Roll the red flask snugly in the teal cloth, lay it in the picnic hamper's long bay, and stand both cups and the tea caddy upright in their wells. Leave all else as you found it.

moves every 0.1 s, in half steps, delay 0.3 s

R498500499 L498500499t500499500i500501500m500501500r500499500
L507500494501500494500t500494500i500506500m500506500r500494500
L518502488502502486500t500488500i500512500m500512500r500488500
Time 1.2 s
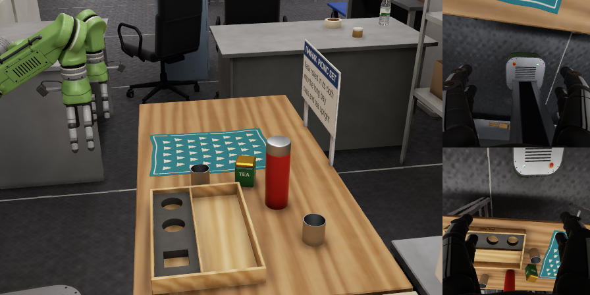C527 R412638543500600500478500597126t518426647i518574647m482574647r482426647e342603527 L404653621500600500523500403126t518574647i518426647m482426647r482574647e330611625

L529506480502504477500t500489500i500512500m500512500r500488500
L541508472503506469500t500491500i500511500m500511500r500489500
L546508470504506462500t500494500i500509500m500509500r500491500
L547508468502506461500t500495500i500504500m500504500r500496500
L547508468502506461500t500495500i500504500m500504500r500496500
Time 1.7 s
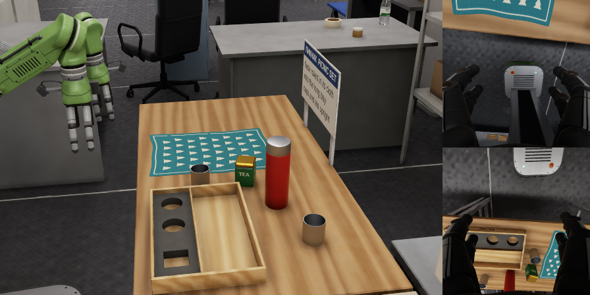C527 R412638543500600500478500597126t518426647i518574647m482574647r482426647e342603527 L410654618513599501520499402108t518562647i518438647m482438647r482562647e329614625

L547508468502506461500t500497501i500512501m500512501r500488501
L548510466502506461500t500502500i500502500m500502500r500498500
L550510467503506460500t500500499i500501500m500501500r500499500
L549510469504506460500t500499499i500495499m500495499r500505499
L549510469504506462500
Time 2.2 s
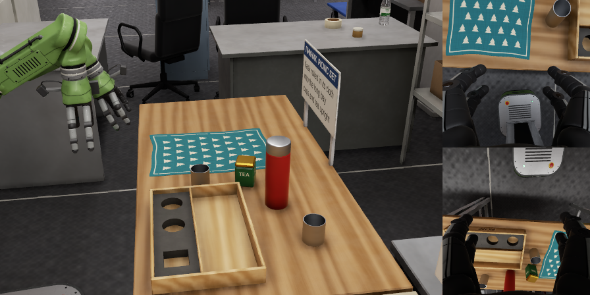C527 R412638543500600500478500597126t518426647i518574647m482574647r482426647e342603527 L424656609546589503514496401089t518555647i518449647m482449647r482551647e325623626

L549512469502506461500
L549512469503506460500
L548510471504506460500
L548512471504508462500
L549512469502508461500
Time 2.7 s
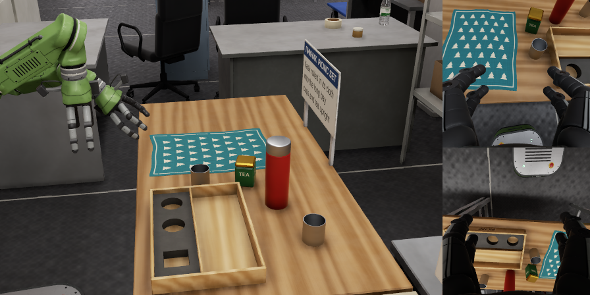C527 R412638543500600500478500597126t518426647i518574647m482574647r482426647e342603527 L439659600574567502507495400093t518554646i518446647m482446647r482554647e322628628

L549512469503506460500
L548512471504506462500
L548512471505506465500
L539510476503506469500
L526508481502504477500
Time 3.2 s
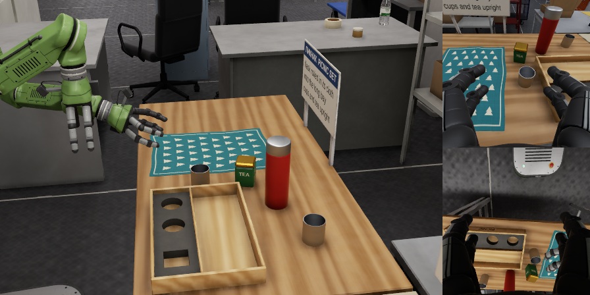C527 R412638543500600500478500597126t518426647i518574647m482574647r482426647e342603527 L452661593592540500501497400093t518554646i518446647m482446647r482554647e326632627

R497498501 L513506490501502487500
L503500497
hold
hold
hold
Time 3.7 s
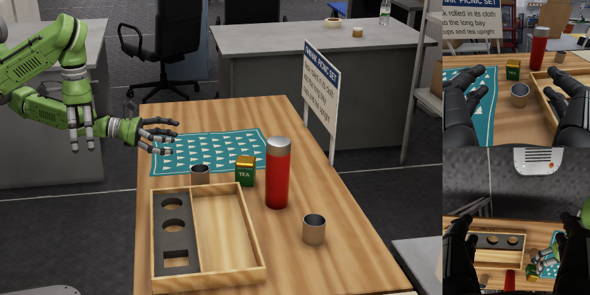C527 R412638543500600500478500597126t518426647i518574647m482574647r482426647e342603527 L462663587598517497497500400093t518554646i518446647m482446647r482554647e333635623

hold
hold
L497498501
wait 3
B504499499
B513496495
B525491490
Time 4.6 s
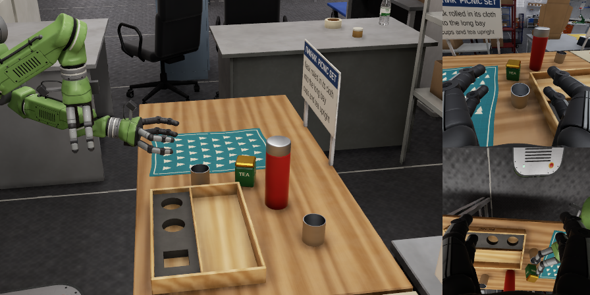C527 R412638543500600500478500597126t518426647i518574647m482574647r482426647e342603527 L462663587598517497497500400093t518554646i518446647m482446647r482554647e333635623

B536487486
B544484483
B550482481
B552481480
B549482480
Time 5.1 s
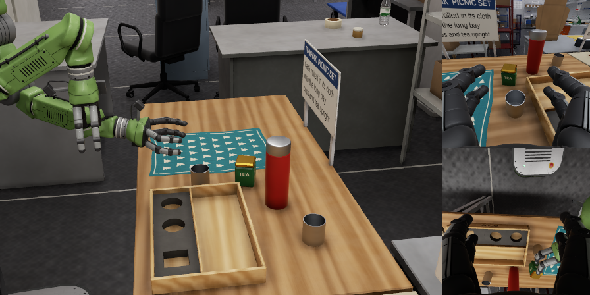C527 R420638539501600500480500598126t518426647i518574647m482574647r482426647e351603526 L471662583598517494494500400093t518554646i518446647m482446647r482554647e344635622

B544484482
B536487486
B526491490
B514496494
hold
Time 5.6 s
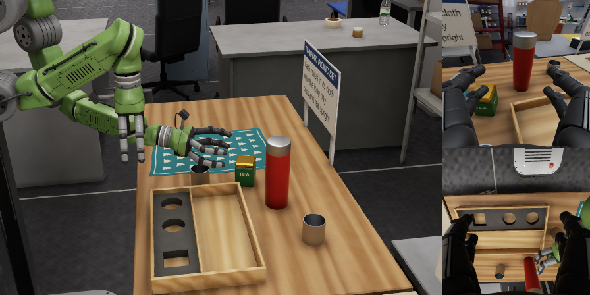C527 R446639529499600500487500599126t518426647i518574647m482574647r482426647e376603519 L500663568598518488487500401093t518554646i518446647m482446647r482554647e376635616

hold
hold
hold
hold
hold
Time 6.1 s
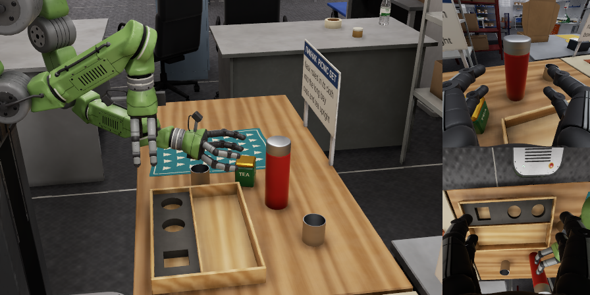C527 R454638524500600500489500599126t518426647i518574647m482574647r482426647e382603518 L508662563597517485485500401093t518554646i518446647m482446647r482554647e384635614

hold
L497498501
hold
hold
L476498500
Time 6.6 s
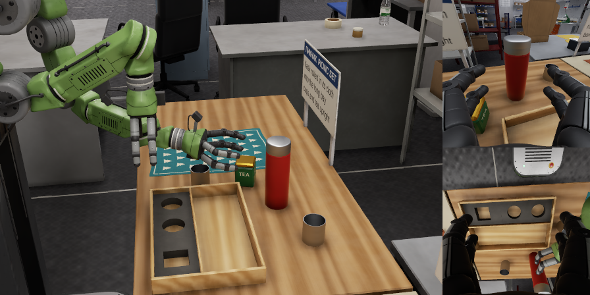C527 R454638524500600500489500599126t518426647i518574647m482574647r482426647e382603518 L509663562597517485485500401093t518554646i518446647m482446647r482554647e385635614

L451500498
L426498498
L414498497
L409498497
L413498499
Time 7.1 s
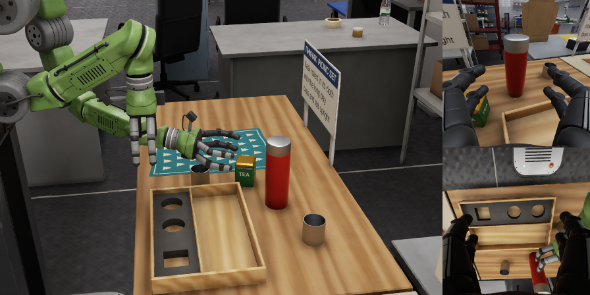C527 R454638524500600500489500599126t518426647i518574647m482574647r482426647e382603518 L503663562597517485485500401093t518554646i518446647m482446647r482554647e381635616

L433498499
L454500499
L477500498
hold
hold
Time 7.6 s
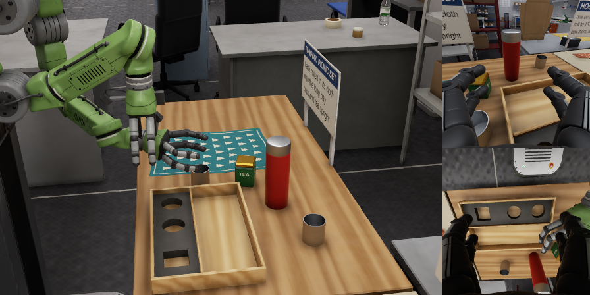C527 R453638525500600500489500599126t518426647i518574647m482574647r482426647e382603518 L481662562597517485485500401093t518554646i518446647m482446647r482554647e371634628

hold
hold
hold
B504500500
B514499500
B528498500
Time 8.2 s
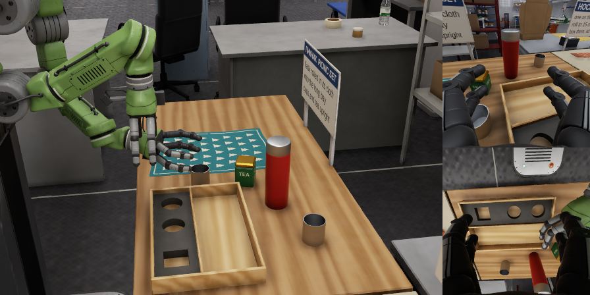C527 R454638524500600500489500599126t518426647i518574647m482574647r482426647e382603518 L478662561597517485485500401093t518554646i518446647m482446647r482554647e370634629

B540498499
B546498499
B545498499
B539498500
B527498500
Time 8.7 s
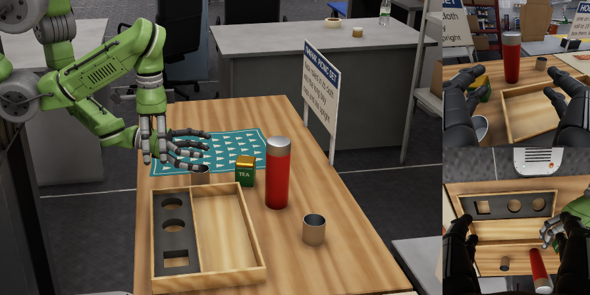C527 R460638525501600500489500599126t518426647i518574647m482574647r482426647e393603518 L485661562597516485485500401093t518554646i518446647m482446647r482554647e381634630

B512499500
hold
hold
hold
hold
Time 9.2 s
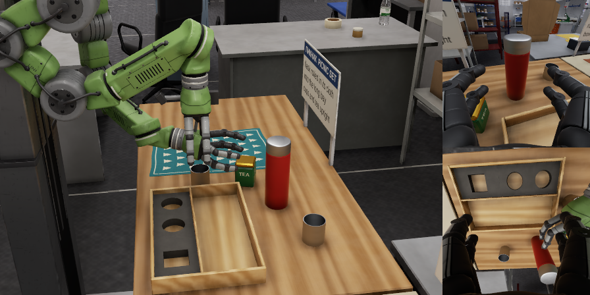C527 R484639526499600500490500599126t518426647i518574647m482574647r482426647e410603519 L509663563597518485484500401093t518554646i518446647m482446647r482554647e399634631

hold
hold
hold
R496498500
hold
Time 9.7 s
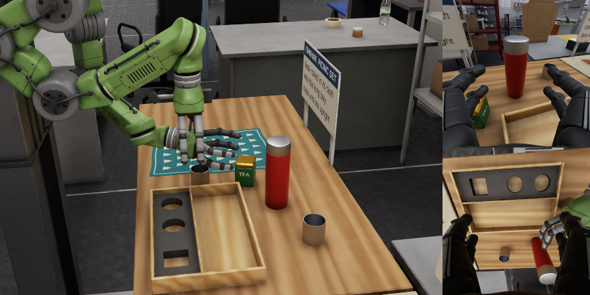C527 R481638526500600500490500599126t518426647i518574647m482574647r482426647e410603519 L506662562597517485485500401093t518554646i518446647m482446647r482554647e398634631

hold
B500504500
B501513500
B503523500
B504533500
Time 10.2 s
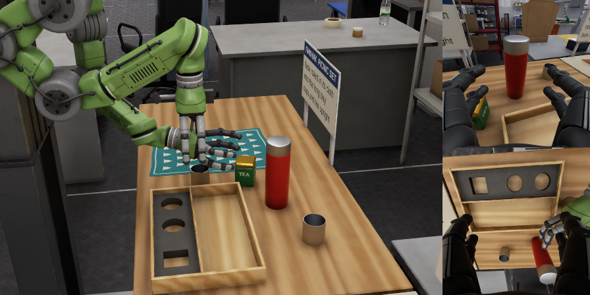C527 R481638526500600500490500599126t518426647i518574647m482574647r482426647e410603519 L506662562597517485484500401093t518554646i518446647m482446647r482554647e399634631

B504542501
B504550501
B505556500
B505559500
B505560500
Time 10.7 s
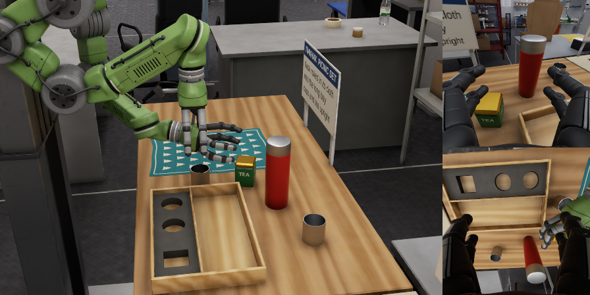C527 R482638536500600500490500599126t518426647i518574647m482574647r482426647e410603533 L507662573597517485485500401093t518554646i518446647m482446647r482554647e398634645

B506561501
B506560501
B505556501
B505550500
B504544500
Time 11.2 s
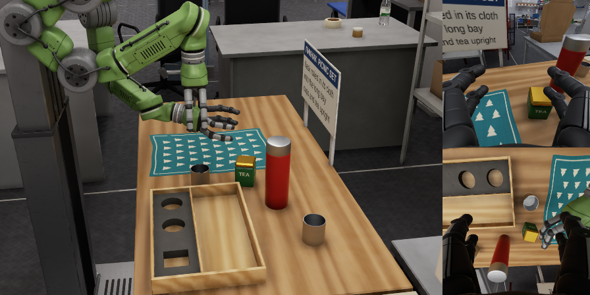C527 R481638572500600500489500599126t518426647i518574647m482574647r482426647e410603566 L506662609597517485485500401093t518554646i518446647m482446647r482554647e398634677

B503536500
B502526500
B502516500
hold
hold
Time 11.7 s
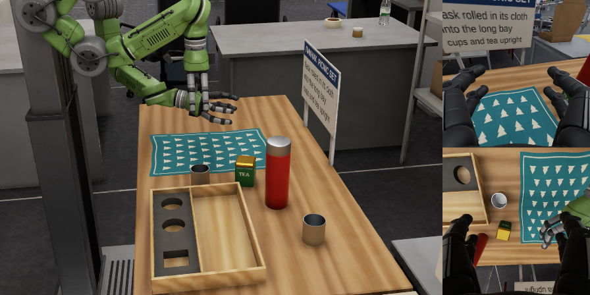C527 R481638598500600499489501599126t518426647i518574647m482574647r482426647e410603592 L506662635597517485485500401093t518554646i518446647m482446647r482554647e398634704

hold
hold
hold
hold
R513506499497508492500t500503500i500497500m500497500r500503500
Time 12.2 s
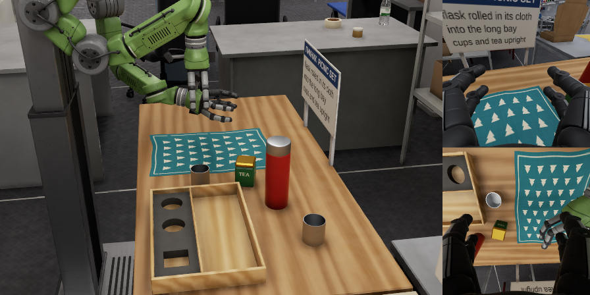C527 R481638603500600500489500599126t518426647i518574647m482574647r482426647e410603596 L506662639597517485485500401093t518554646i518446647m482446647r482554647e398634708

R528516491493518486500t500509500i500491500m500491500r500509500
R536524483491524481500t500512500i500488500m500488500r500512500e509550500 Le500498500
R542528479490526478500t500510500i500489500m500489500r500511500e506552501 Le500496500
R545528478489526475500t500508500i500489500m500489500r500511500
R542526479489526475500t500506500i500496500m500496500r500504500
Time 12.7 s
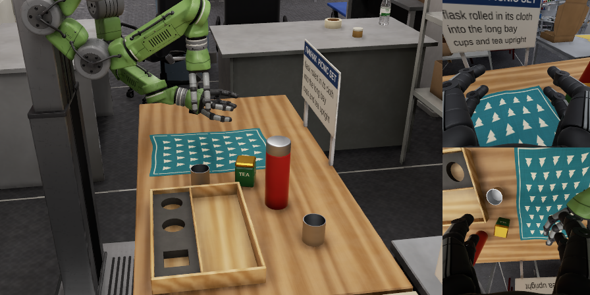C527 R484640602505600497496503600124t518430647i518570647m482570647r482430647e411608596 L505662640597517485485500401093t518554646i518446647m482446647r482554647e398634708

R542526479489528475500t500505500i500496500m500496500r500504500
R542528479489528475500t500500501i500497500m500497500r500503500
R541528477489528475500t500506501i500481500m500481500r500519500
R538528473489528475500t500500499i500498500m500498500r500502500
R538526473489528475500t500505499i500494500m500494500r500506500
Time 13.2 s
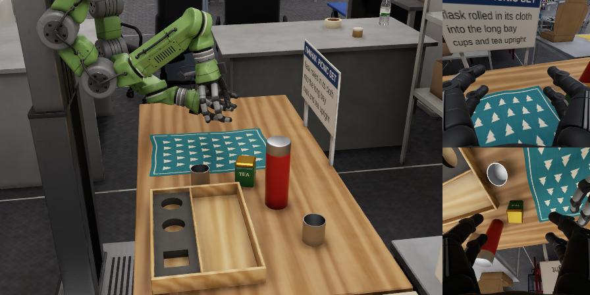C527 R497648596524596484523510597097t518444647i518557647m482557647r482443647e413621596 L506662640597517485485500401093t518554646i518446647m482446647r482554647e398633708

R538528473489526475500t500499499i500508499m500508499r500492499
R537528471489526475500
R536528468489528475500
R536528468489528475500
R534528467488528477500
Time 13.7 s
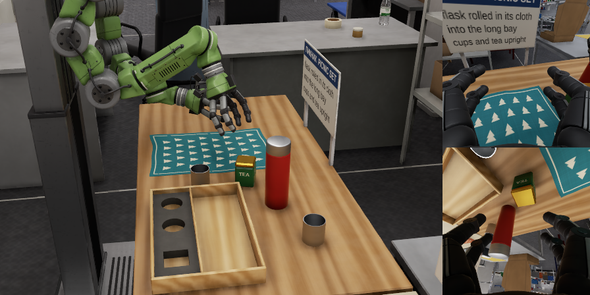C527 R509655588538586467549511586085t518447647i518549647m482549647r482451647e414629596 L506662640597517485485500401093t518554646i518446647m482446647r482554647e398633708

R533528464488528477500
R533526464489526475500
R528522471489522480500
R519516478493518486500
R508508488497510492500
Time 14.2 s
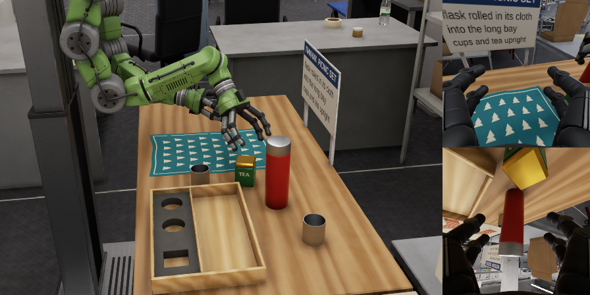C527 R520663579544573447572506569092t518446647i518554646m482554646r482446646e418632597 L506662640597517485485500401093t518554646i518446647m482446647r482554647e398633708

hold
hold
hold
hold
hold
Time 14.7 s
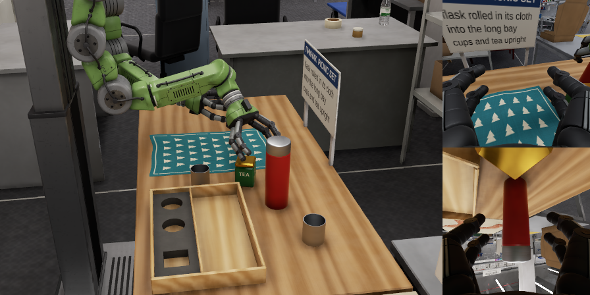C527 R525666574545565438581500558092t518446647i518554646m482554646r482446646e422633598 L506662640597517485485500401093t518554646i518446647m482446647r482554647e398633708

hold
R498498499
R496498498
hold
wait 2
R513504482t500508500i500494500m500494500r500506500
